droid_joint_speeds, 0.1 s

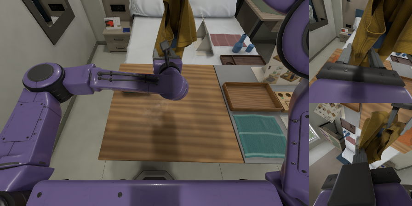R joints 145 -8 47 50 77 122 -32, 586 -80 614, 41 -50 -76, -27 73 -62, 3. L joints 93 13 86 106 -30 122 54, 572 -35 424, 98 10 -17, 10 -100 0, 51. Torso joints 835. Base. Head 0 57. Camera 120 0 758, 54 0 -84, 0 -100 0

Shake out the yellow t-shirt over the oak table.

[0.00, 0.00, 0.00, 0.01, 0.00, 0.00, 0.00, 0.97, -0.05, 0.09, 0.04, 0.03, 0.05, -0.16, 0.02, 0.46, 0.000, 0.000, 0.000, 0.00, 0.00, 0.00]
